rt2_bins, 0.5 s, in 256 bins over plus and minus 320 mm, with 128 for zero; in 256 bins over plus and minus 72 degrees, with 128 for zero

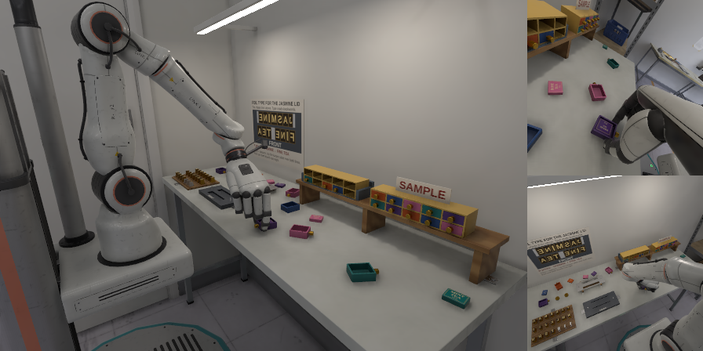R 401 -102 24, 7 -2 -100, -20 -98 0, 18, tips 22 39 176, 22 95 178, 9 61 96, -14 57 86, -30 57 77. Base. Camera -42 -792 405, 53 80 -28, 82 -57 -4

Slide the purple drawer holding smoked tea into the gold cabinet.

0 134 127 141 128 128 129 250 128 128 128 128 128 128 128 129 126 128 128 126 128 129 127 128 128 128
